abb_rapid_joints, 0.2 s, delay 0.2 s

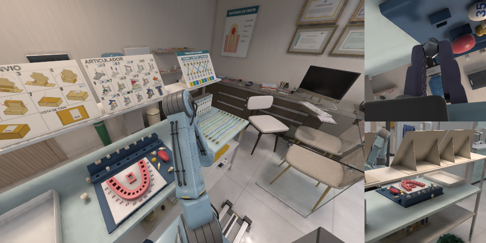R joints 25 39 -38 146 86 74 7, 352 -225 57, 65 12 -75, 2 98 18, 13. Torso joints 510. Base. Camera 5 124 696, 61 -57 -56, -68 -73 0
MoveAbsJ [24.6,39.0,-38.3,145.7,85.6,73.7,7.2], vmax, fine, tool0;
g_MoveTo 13.5;
Set_torso [509.6];
Set_base [0.0,0.0,0.0];

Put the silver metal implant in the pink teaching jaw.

MoveAbsJ [1.6,31.4,-43.5,143.1,86.9,45.7,37.3], vmax, fine, tool0;
g_MoveTo 0.0;
Set_torso [510.4];
Set_base [0.0,0.2,0.0];
